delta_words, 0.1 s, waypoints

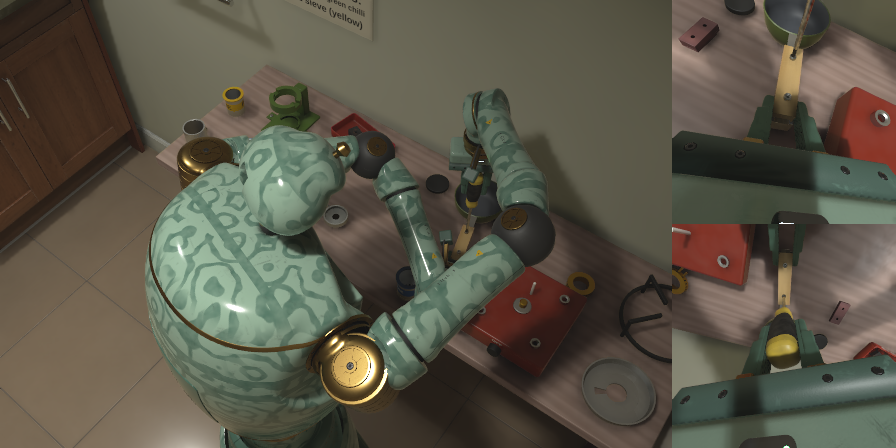R 233 1093 886, 1 100 0, -99 1 13, 28. L 207 1255 821, 31 61 73, 92 0 -39, 25. Base. Camera 1308, -3 81 59, 100 4 0

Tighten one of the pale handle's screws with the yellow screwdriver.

R up 2 tipaway 0 close 27 L right 1 tipaway 0 close 25 B500499500
